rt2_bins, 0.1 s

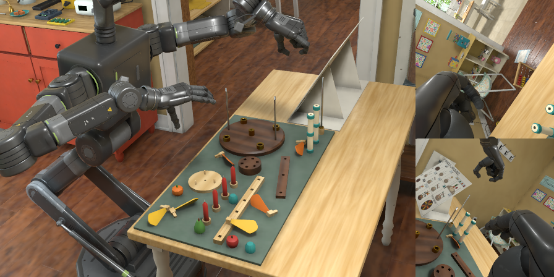R 405 -129 262, 24 46 -86, 55 66 51, 96, tips 15 -12 123, 21 106 124, 4 106 125, -13 107 122, -28 104 102. L 604 182 329, 27 28 -92, -95 25 -20, 26, tips 16 -15 111, 17 -68 108, 6 -43 74, -10 -40 66, -21 -39 60. Base. Camera 1084 -1247 955, -42 74 -52, 89 45 -8

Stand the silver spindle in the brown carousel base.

0 128 128 128 128 128 128 0 128 128 128 128 128 128 128 128 128 128 128 128 128 128 128 130 133 121 141 120 122 210 128 125 128 128 130 128 128 128 128 128 128 128 128 128 128 128 128 128
